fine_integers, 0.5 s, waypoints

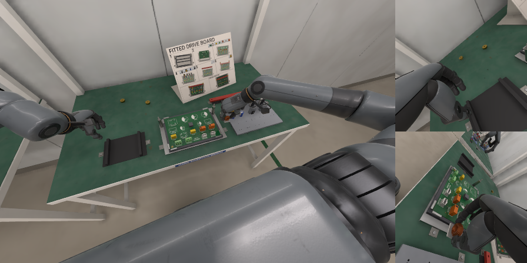R 460 -315 76, 17 -5 -98, 27 96 0, 13, tips 17 25 123, 25 65 125, 6 45 63, -14 43 56. L 527 229 149, 1 0 -100, -100 6 -1, 35, tips 17 -21 124, 26 -72 125, 6 -72 125, -13 -40 66. Base. Head -21 56. Camera 116 -26 580, 52 -20 -83, -36 -93 0
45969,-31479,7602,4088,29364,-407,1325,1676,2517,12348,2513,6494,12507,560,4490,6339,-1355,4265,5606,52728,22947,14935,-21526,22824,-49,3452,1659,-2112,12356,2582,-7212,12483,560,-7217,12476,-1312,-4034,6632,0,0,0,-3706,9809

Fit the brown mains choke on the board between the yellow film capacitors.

46981,-19502,7635,4210,29241,-477,0,1878,3695,12053,2411,5379,12204,560,4492,6330,-1344,4269,5598,52719,22940,14953,-21526,22830,-50,3456,1667,-2172,12359,2624,-7158,12483,560,-7138,12474,-1316,-4033,6642,0,-6,-4,-3695,9810
